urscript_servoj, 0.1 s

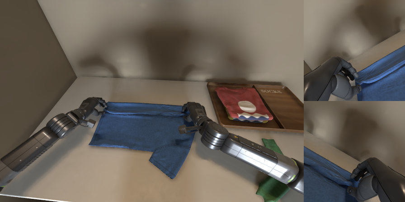R joints 47 45 -68 115 -7 -54 83, 534 -112 817, 47 23 -85, 87 5 49, 20, tips 15 28 125, 21 63 125, 4 64 126, -13 64 122, -28 65 109. L joints 10 56 -19 112 21 -29 47, 527 304 816, 48 -21 -85, -87 2 -49, 18, tips 15 -30 125, 21 -62 125, 4 -63 126, -12 -63 121, -28 -64 109. Torso joints 241. Base. Head 6 41. Camera 119 9 1330, 69 7 -72, 10 -100 -1
servoj([0.8180, 0.7791, -1.1918, 2.0085, -0.1215, -0.9472, 1.4436]) # right
rq_move(201) # right
set_thumb([0.015, 0.028, 0.125]) # right
set_index([0.021, 0.063, 0.125]) # right
set_middle([0.004, 0.064, 0.126]) # right
set_ring([-0.013, 0.064, 0.122]) # right
set_little([-0.028, 0.065, 0.109]) # right
servoj([0.1715, 0.9744, -0.3267, 1.9482, 0.3683, -0.5144, 0.8184]) # left
rq_move(207) # left
set_thumb([0.015, -0.030, 0.125]) # left
set_index([0.021, -0.062, 0.125]) # left
set_middle([0.004, -0.063, 0.126]) # left
set_ring([-0.012, -0.063, 0.121]) # left
set_little([-0.028, -0.064, 0.109]) # left
set_torso([0.241])
set_base([0.000, 0.000, 0.0000])
set_head([0.0981, 0.7221])

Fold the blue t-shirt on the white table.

servoj([0.8321, 0.8415, -1.1817, 2.0563, -0.0777, -0.9401, 1.4378]) # right
rq_move(191) # right
set_thumb([0.015, 0.028, 0.124]) # right
set_index([0.021, 0.065, 0.125]) # right
set_middle([0.004, 0.065, 0.125]) # right
set_ring([-0.013, 0.065, 0.122]) # right
set_little([-0.028, 0.067, 0.109]) # right
servoj([0.1469, 1.0465, -0.2966, 1.9667, 0.4174, -0.4937, 0.8349]) # left
rq_move(197) # left
set_thumb([0.015, -0.030, 0.124]) # left
set_index([0.021, -0.064, 0.125]) # left
set_middle([0.004, -0.064, 0.126]) # left
set_ring([-0.012, -0.065, 0.121]) # left
set_little([-0.028, -0.067, 0.109]) # left
set_head([0.0999, 0.7226])
